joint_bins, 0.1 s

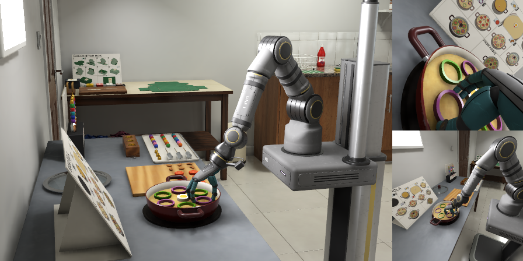R joints -25 31 1 123 -117 18 139, 462 158 858, 0 0 -100, 100 0 0, 50, tips 13 7 105, 18 69 105, 3 70 105. Torso joints 582. Base. Camera 782 1509 1424, -21 -95 -24, -98 21 0

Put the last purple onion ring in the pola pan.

128 127 128 128 129 128 127 172 128 127 128 128 129 128 128 129 128 128 128 128 128
